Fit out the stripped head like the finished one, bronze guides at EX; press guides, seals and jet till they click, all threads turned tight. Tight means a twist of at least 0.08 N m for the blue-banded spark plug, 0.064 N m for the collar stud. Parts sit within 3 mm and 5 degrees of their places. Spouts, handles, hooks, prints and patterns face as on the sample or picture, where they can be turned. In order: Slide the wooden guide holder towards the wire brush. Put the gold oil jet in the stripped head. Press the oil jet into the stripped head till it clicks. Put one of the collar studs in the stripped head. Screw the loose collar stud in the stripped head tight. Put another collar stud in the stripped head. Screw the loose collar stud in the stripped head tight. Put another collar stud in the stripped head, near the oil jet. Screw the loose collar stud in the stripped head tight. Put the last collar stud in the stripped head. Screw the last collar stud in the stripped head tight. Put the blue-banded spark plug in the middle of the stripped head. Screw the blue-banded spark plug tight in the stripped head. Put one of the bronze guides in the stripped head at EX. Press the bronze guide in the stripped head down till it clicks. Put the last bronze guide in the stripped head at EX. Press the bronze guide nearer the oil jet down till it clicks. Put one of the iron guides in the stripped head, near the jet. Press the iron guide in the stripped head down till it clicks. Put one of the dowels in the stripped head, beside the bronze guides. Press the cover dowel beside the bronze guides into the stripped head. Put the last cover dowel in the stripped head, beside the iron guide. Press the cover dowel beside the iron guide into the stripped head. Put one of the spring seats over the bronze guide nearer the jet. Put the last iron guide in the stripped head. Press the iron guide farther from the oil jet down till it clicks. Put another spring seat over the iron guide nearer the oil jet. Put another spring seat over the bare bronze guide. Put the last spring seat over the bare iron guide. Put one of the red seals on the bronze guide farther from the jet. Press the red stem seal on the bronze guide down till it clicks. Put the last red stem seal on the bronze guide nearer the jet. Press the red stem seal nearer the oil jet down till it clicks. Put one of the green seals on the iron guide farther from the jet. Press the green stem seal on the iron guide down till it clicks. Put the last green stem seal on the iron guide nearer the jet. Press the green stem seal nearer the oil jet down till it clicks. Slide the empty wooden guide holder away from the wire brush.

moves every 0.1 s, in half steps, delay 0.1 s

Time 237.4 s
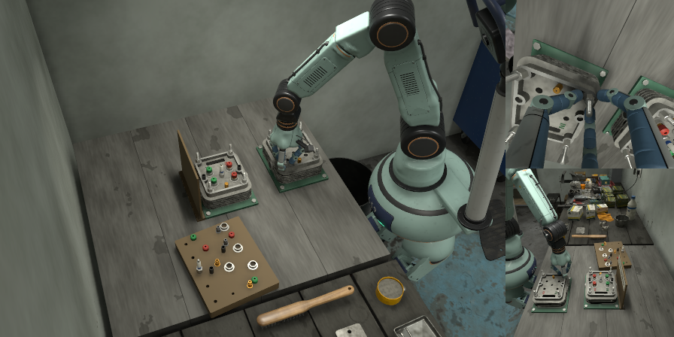C546 R526799542500600500405500468025t500480646i518511647m482511647e581672528

R500500500500398500500
R500500500500398500500
R500500500500400500500
R500500500500400500500
R500500500497398501500
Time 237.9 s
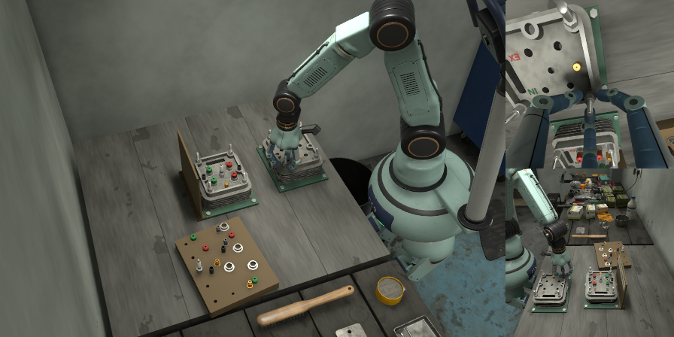C546 R526799542500600500473500404025t500480646i518511647m482511647e581672528

R500500500497404501500t500504500i496497500m505497500
R500500500500420500500
R500500500500442500500t500504501i496497500
R500500500500470500500t500504501i495497500m505497500
Rt500505500i495497500m505497500
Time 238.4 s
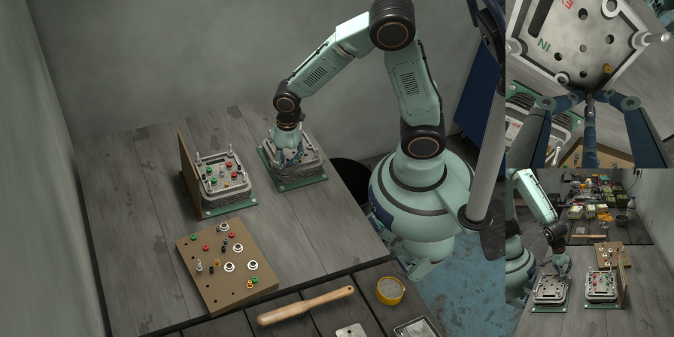C546 R526799542500600500550500413017t500483646i514508647m486508647e581672528

Rt500506500i495497500m505497500
Ri500500499m501499499
R500500500500510500500t500505497i492496495m508495495
R500502500500546500500t500510494i486492491m514492491
R500502500500584500500i486492492m513492492
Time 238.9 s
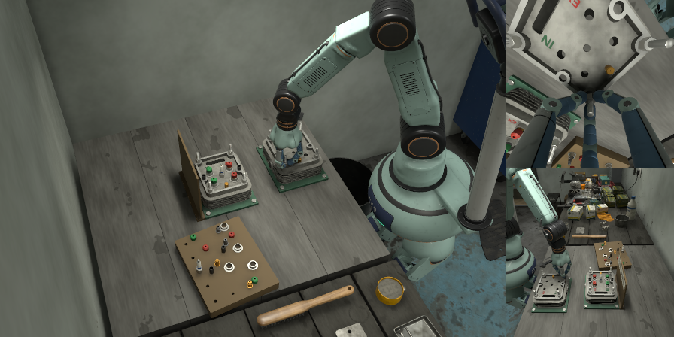C546 R526799542500600500551500414011t500487648i513507647m489507647e581672528

R500500500502600501500
R500500500503600499500t500511494i485492491m514492491
R500500500500600500500t500512493i483491490m516491490
R500500500500602500500t500513493m517491490
R500498500500602500500
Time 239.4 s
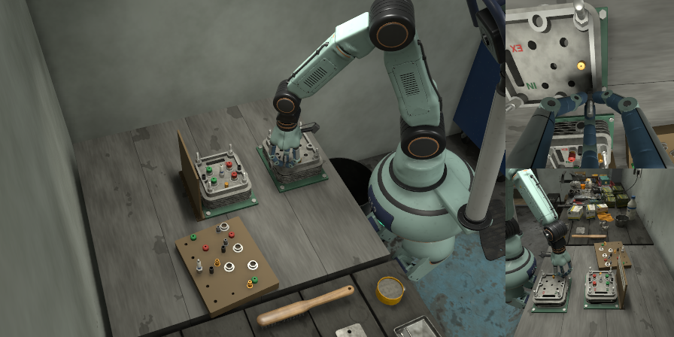C546 R526799542500600500466500406009t500488646i512506646m490506646e581672528

R500498500500602500500
R500500500500602500500
R499500497501602498500
R499498497501602498500
R498498499500602500500
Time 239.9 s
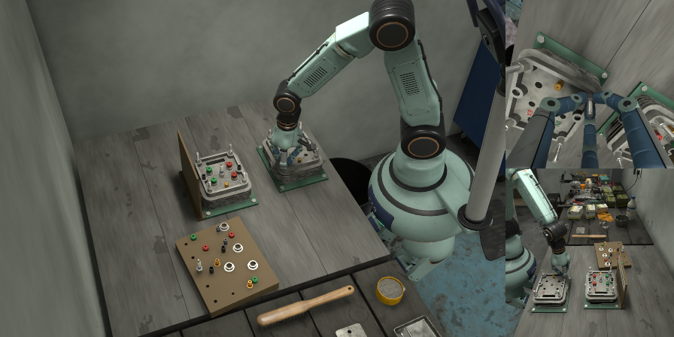C546 R526800542500600500403500475009t500488646i511506646m490506646e581672528

R500500500500602500500
R498500499500602500500
R498500499502602501500
R498498499502602501500
R498498499500600500500
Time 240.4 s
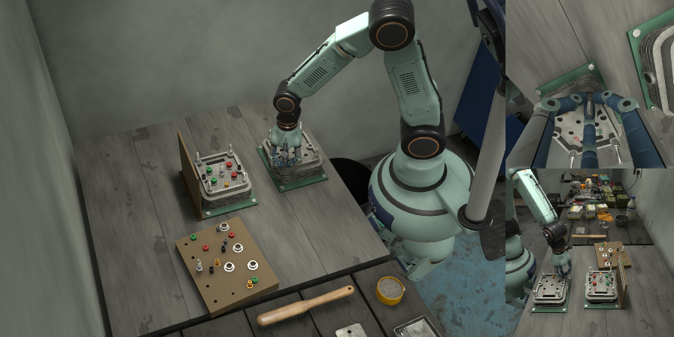C546 R526800542500600500425500566009t500488646i511506646m490506647e581672528

R498500499500600500500
R498500499500602500500
R498500499500602500500
R498500499500602500500
R498500499502600501500
